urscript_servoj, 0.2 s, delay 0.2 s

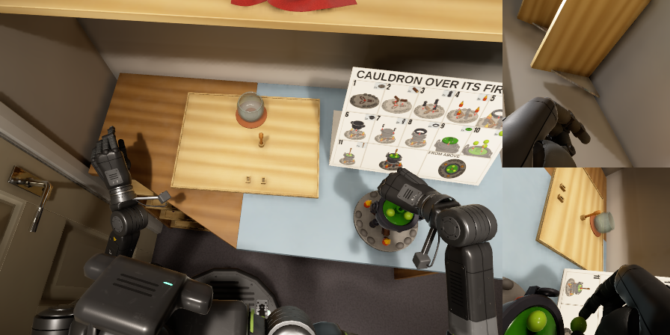R joints 117 108 -82 113 110 -72 -60, 373 -487 145, 40 -24 -88, 53 85 1, 7, tips 15 31 124, 16 60 125, 7 45 63, -10 42 56, -22 42 51. L joints 17 14 -21 133 -58 -47 52, 520 213 154, 94 26 -24, -23 -9 -97, 22, tips 15 -21 124, 15 -72 125, 7 -43 74, -10 -40 66, -22 -39 60. Torso joints 186. Base. Camera 120 -179 927, 37 4 -93, 1 -100 -4
servoj([2.0383, 1.8807, -1.4330, 1.9701, 1.9191, -1.2539, -1.0557]) # right
rq_move(237) # right
set_thumb([0.015, 0.031, 0.124]) # right
set_index([0.016, 0.060, 0.125]) # right
set_middle([0.007, 0.045, 0.063]) # right
set_ring([-0.010, 0.042, 0.056]) # right
set_little([-0.022, 0.042, 0.051]) # right
servoj([0.2961, 0.2476, -0.3591, 2.3288, -1.0199, -0.8189, 0.9162]) # left
rq_move(197) # left
set_thumb([0.015, -0.021, 0.124]) # left
set_index([0.015, -0.072, 0.125]) # left
set_middle([0.007, -0.043, 0.074]) # left
set_ring([-0.010, -0.040, 0.066]) # left
set_little([-0.022, -0.039, 0.060]) # left
set_torso([0.186])
set_base([0.000, 0.000, 0.0000])

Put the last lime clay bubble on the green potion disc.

servoj([2.0371, 1.9317, -1.4384, 1.9201, 1.9722, -1.2986, -1.1942]) # right
rq_move(255) # right
set_thumb([0.016, 0.042, 0.121]) # right
set_index([0.017, 0.050, 0.122]) # right
set_little([-0.021, 0.042, 0.051]) # right
servoj([0.2974, 0.2476, -0.3591, 2.3298, -1.0189, -0.8202, 0.9147]) # left
rq_move(196) # left
set_thumb([0.015, -0.022, 0.124]) # left
set_ring([-0.010, -0.040, 0.065]) # left
set_little([-0.021, -0.039, 0.059]) # left
set_base([0.000, 0.000, 0.0002])
